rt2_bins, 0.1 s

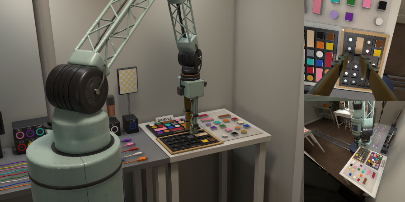R 626 430 59, 0 0 -100, -1 -100 0, 40. Base. Camera -183 -1168 795, 34 88 -32, 93 -37 -4

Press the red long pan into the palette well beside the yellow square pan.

0 138 141 129 128 129 129 197 128 128 128
